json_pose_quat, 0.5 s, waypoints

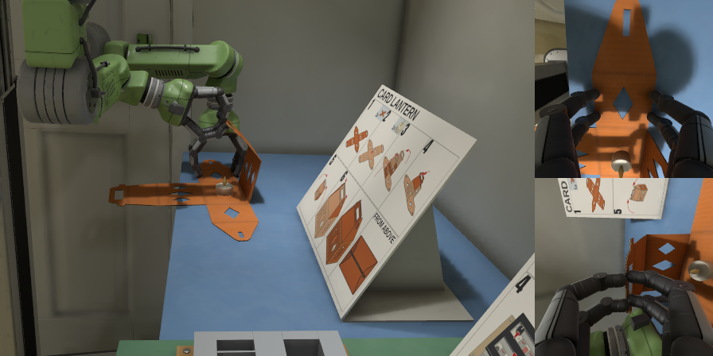R 358 -4 163, 94 0 -33, -33 -1 -94, 0, tips 18 -4 124, 18 11 133, -18 11 133, -18 0 124. L 356 115 15, -1 0 -100, 100 0 -1, 69, tips 18 43 146, 18 -42 146, -18 -43 146, -18 44 146. Base. Camera 143 -1179 436, 24 92 -31, 97 -23 6
{"right": {"position": [0.358, -0.004, 0.163], "rotation": [0.406, -0.578, 0.576, -0.411], "gripper": 0.000, "thumb": [0.018, -0.004, 0.124], "index": [0.018, 0.011, 0.133], "middle": [-0.018, 0.011, 0.133], "ring": [-0.018, 0.000, 0.124]}, "left": {"position": [0.356, 0.115, 0.015], "rotation": [0.004, -0.709, -0.705, 0.005], "gripper": 0.069, "thumb": [0.018, 0.043, 0.146], "index": [0.018, -0.042, 0.146], "middle": [-0.018, -0.043, 0.146], "ring": [-0.018, 0.044, 0.146]}, "base": [0.000, 0.000, 0.000]}

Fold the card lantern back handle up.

{"right": {"position": [0.289, -0.005, 0.145], "rotation": [0.404, -0.583, 0.579, -0.403], "thumb": [0.018, -0.006, 0.128], "index": [0.018, 0.001, 0.126], "middle": [-0.018, 0.001, 0.125], "ring": [-0.018, -0.001, 0.127]}, "left": {"position": [0.354, 0.115, 0.008], "rotation": [0.001, -0.708, -0.706, 0.000], "gripper": 0.067, "index": [0.018, -0.040, 0.147], "middle": [-0.018, -0.043, 0.147]}}
